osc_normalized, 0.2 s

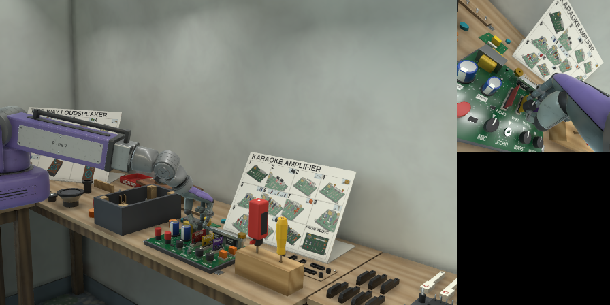R 458 -432 99, -2 -12 -99, 99 -16 0, 14, tips 14 33 121, 25 63 123, 5 60 122, -8 29 64, -17 31 56. Base. Camera -577 -1536 646, 71 67 -21, 69 -72 3

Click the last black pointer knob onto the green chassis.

[-0.169, 0.011, -0.043, 0.017, 0.004, 0.374, 1.00, 0.000, 0.000, 0.000, 0.000, 0.000, 0.000, 0.000, 0.000, 0.000, 0.000, 0.000, 0.000, 0.000, 0.000, 0.000, 0.000, 0.000, 0.000]
